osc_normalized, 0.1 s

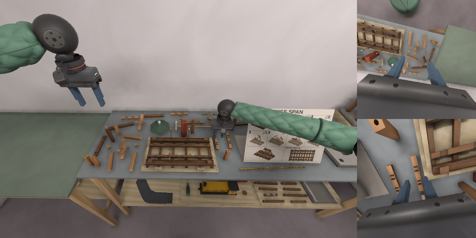R 691 -221 948, 0 0 -100, 0 100 0, 34. L 539 319 1294, 0 0 -100, 0 100 0, 59. Base. Head 1 43. Camera 145 3 1593, 73 2 -69, 3 -100 0

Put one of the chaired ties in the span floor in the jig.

[-0.001, 0.004, -0.039, 0.000, 0.000, 0.000, 0.38, 0.000, 0.000, 0.000, 0.000, 0.000, 0.000, -0.08, 0.000, 0.000, 0.000, 0.000, 0.000]
